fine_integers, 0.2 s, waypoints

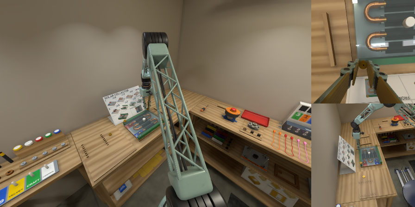R 799 -479 91, 0 0 -100, 22 98 0, 26. Base. Camera 43 146 759, 60 -60 -53, -71 -71 0
79879,-47941,9128,3506,31182,58,2596,0,0,0

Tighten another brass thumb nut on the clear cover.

79879,-47941,9228,-2099,31315,68,3626,0,2,0
